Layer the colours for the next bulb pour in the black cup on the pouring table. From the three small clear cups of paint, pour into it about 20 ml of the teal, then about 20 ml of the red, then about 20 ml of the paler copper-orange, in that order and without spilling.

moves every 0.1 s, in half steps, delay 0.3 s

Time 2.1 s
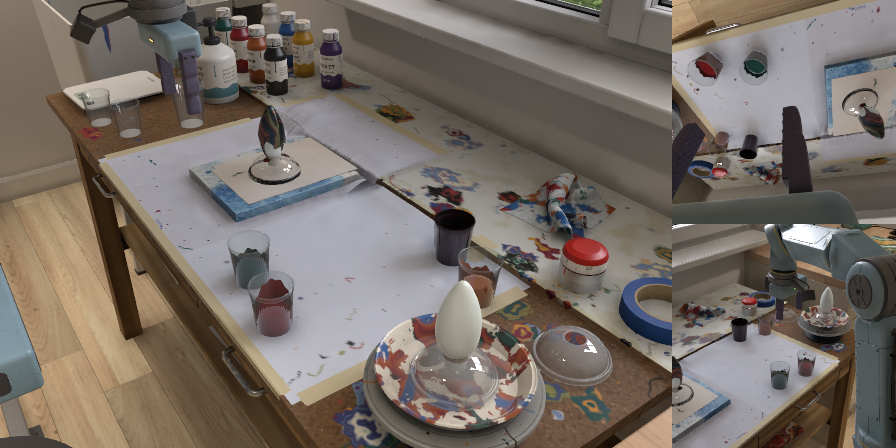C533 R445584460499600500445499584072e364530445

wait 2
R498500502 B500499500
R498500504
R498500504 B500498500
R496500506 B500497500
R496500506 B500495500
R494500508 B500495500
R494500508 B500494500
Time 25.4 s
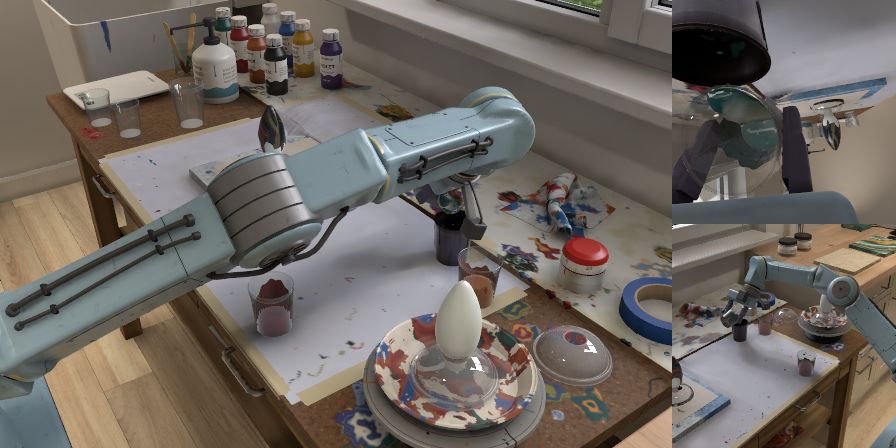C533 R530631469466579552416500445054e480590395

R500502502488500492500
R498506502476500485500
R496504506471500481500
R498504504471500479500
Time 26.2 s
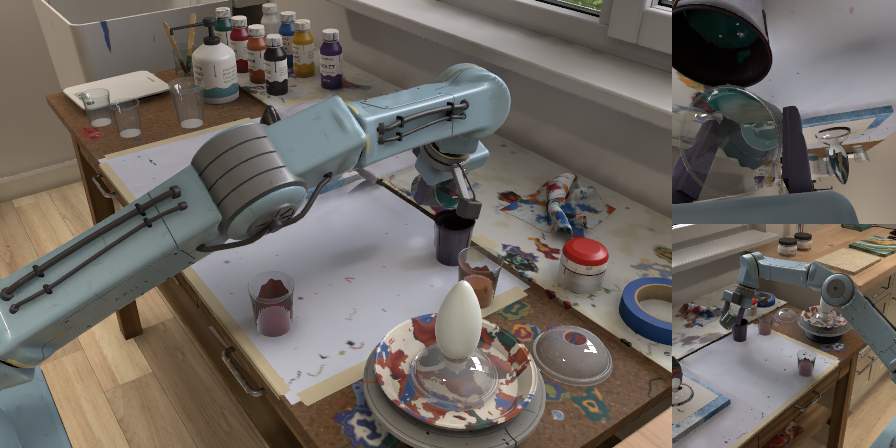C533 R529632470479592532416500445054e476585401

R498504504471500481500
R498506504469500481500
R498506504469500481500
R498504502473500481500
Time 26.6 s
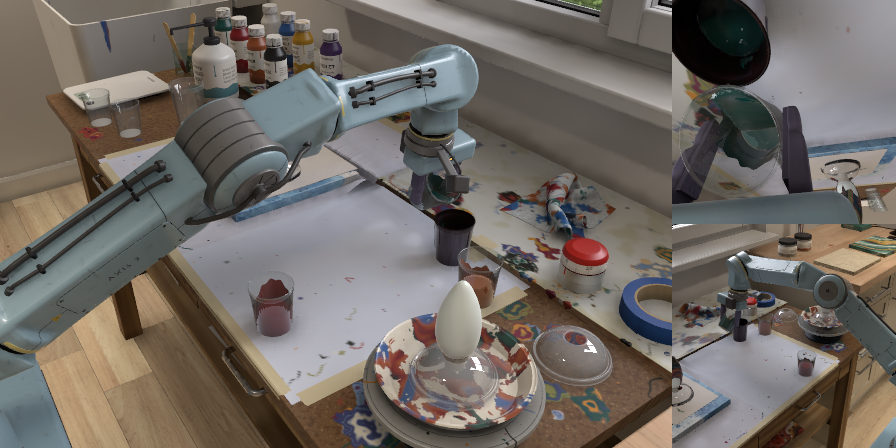C533 R529634471493599510416500445054e471582410

R500502500484500488500
R500500500
hold
R500500500500500500500
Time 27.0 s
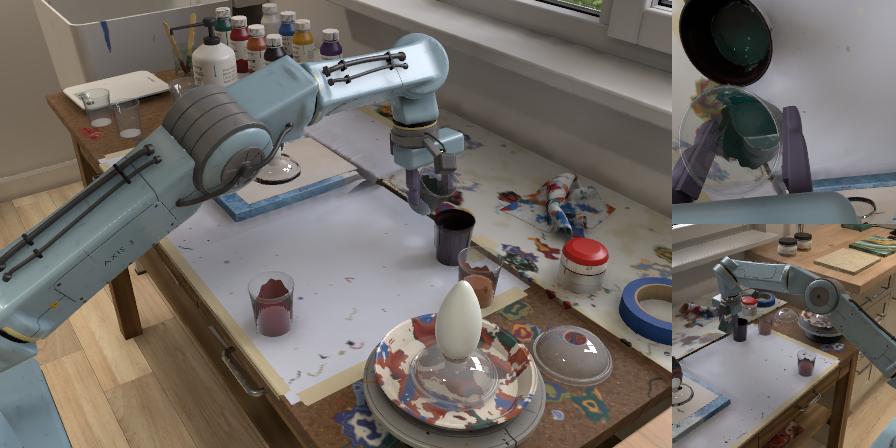C533 R528635471507599489416500445054e466582419

hold
hold
hold
hold
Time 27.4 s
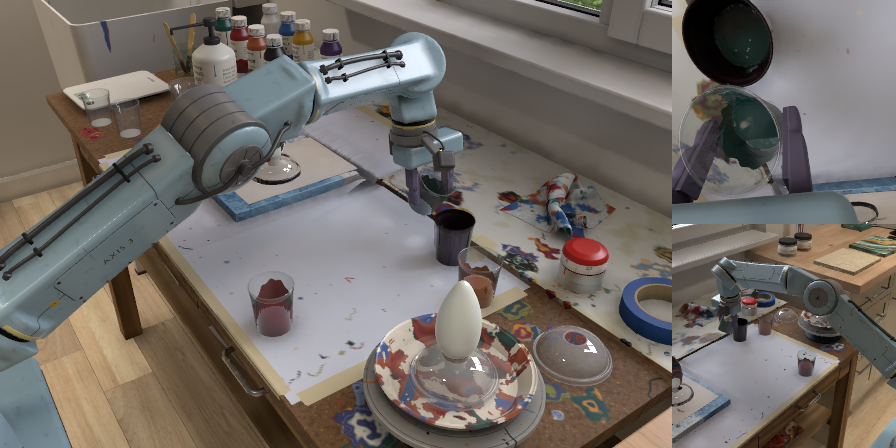C533 R528635471508599488416500445054e465582420

hold
hold
hold
hold
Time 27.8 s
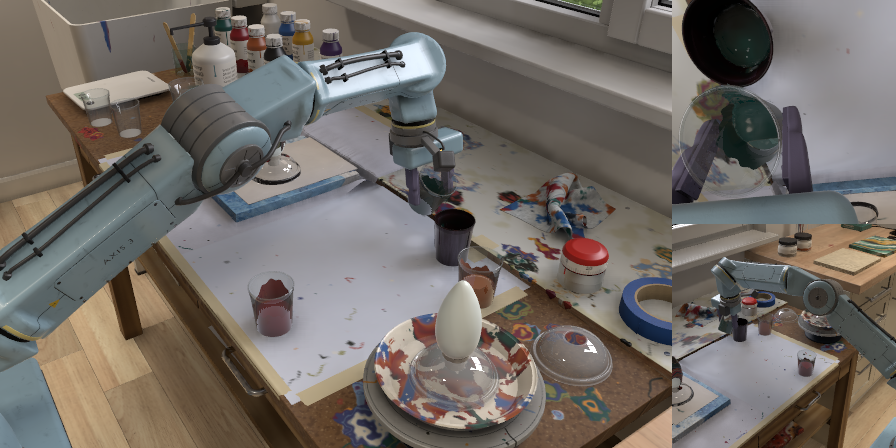C533 R528635471508599488416500445054e465582420

hold
R484500494
R466500487498502498500e489454468
R445496476494504494500
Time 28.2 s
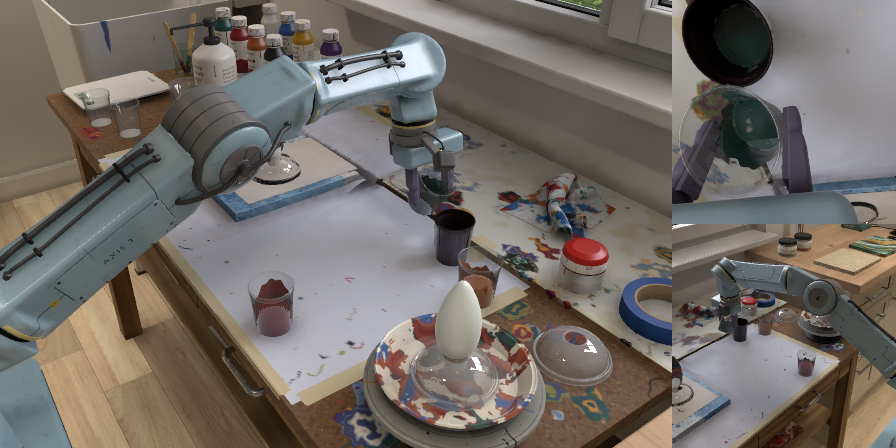C533 R528635471508599488416500445054e465582420

R429496470490504494500
R413494468486508492500
R405498467482510491500
R399498465478512489500
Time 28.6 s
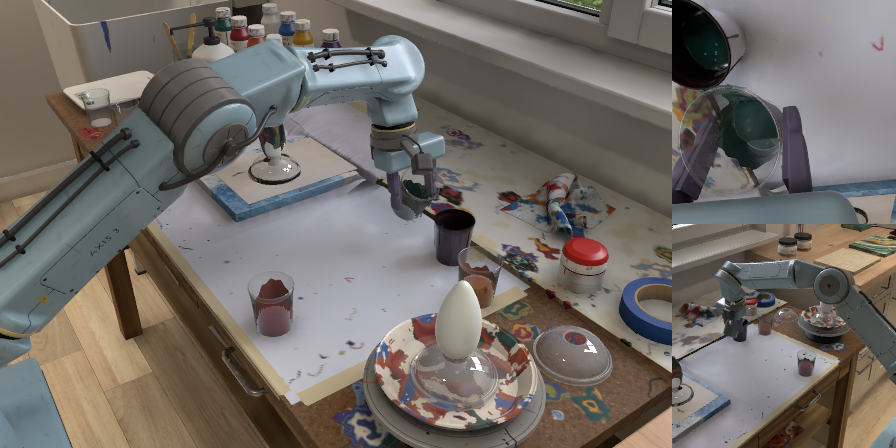C533 R519635467510598485415500447054e462573415

R397496463474514487500
R397500465472516487500
R397502467470516487500
R397506469468518489500
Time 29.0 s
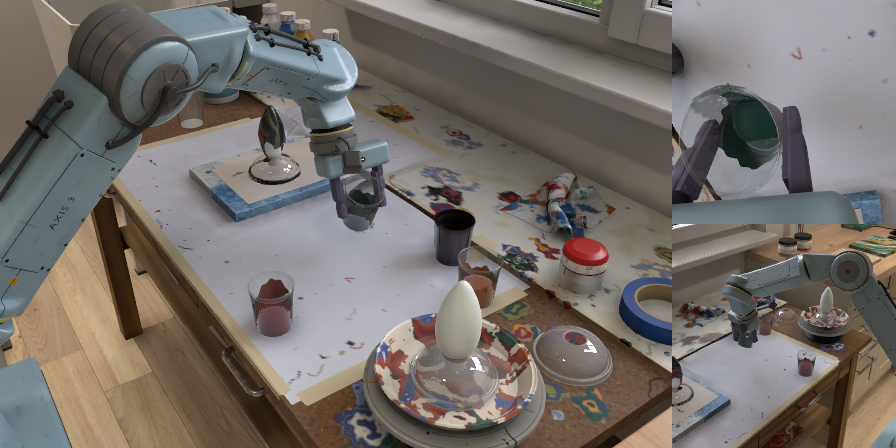C533 R498634460516594470411500454054e450558411

R399512471470520491500e463492525
R407524473476520493500e477498521
R419534474484520496500
R441544482492514498500
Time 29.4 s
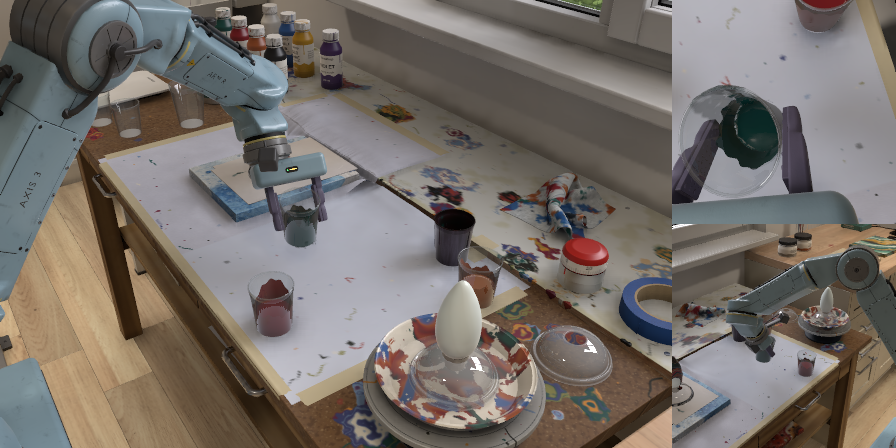C533 R476634452519583448406500466054e436550414

R470548491498506500500
R488542496
R498526500500500500518
R500512500500500500500
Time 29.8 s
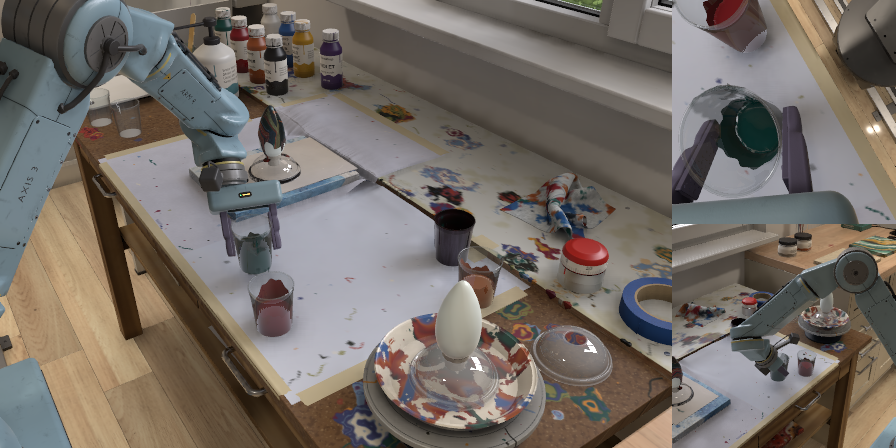C533 R461642447515577438403501477054e433550418

R498504500
R498500500
hold
hold
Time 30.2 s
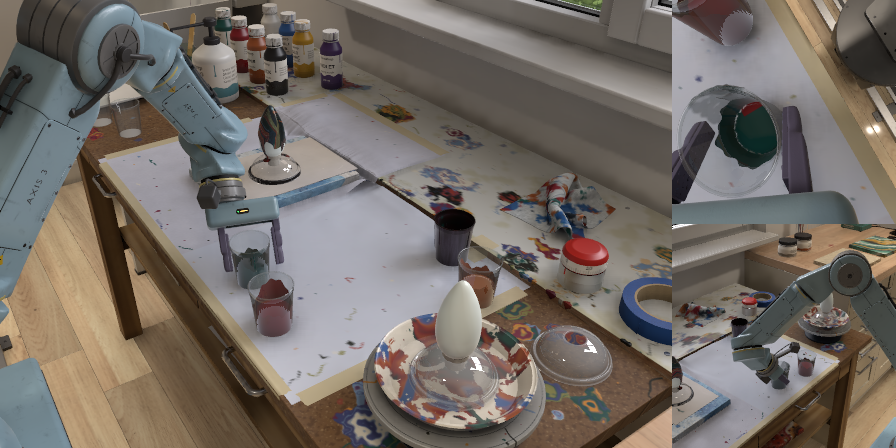C533 R460647446515577437403500477069e435553420

hold
hold
R494498498
R490494498
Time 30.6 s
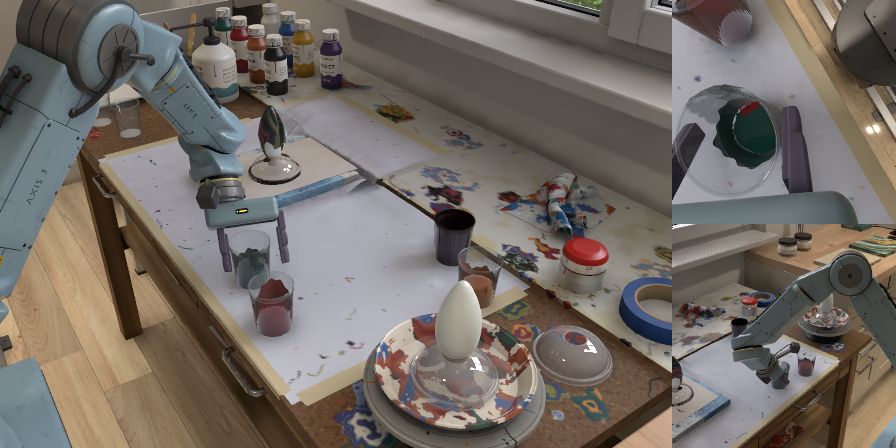C533 R460647447515577437403500477072e435553420

R492478500
R498460502
R500434500
R504414492500498500500
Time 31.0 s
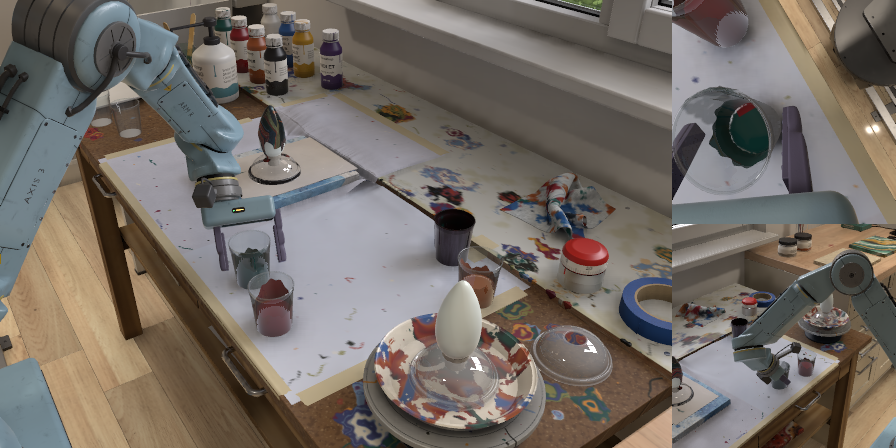C533 R458646446515577437403500477072e434552420

R513416468500488500500
R522434443500478500500
R528462427498470500500
R530488419498466500500
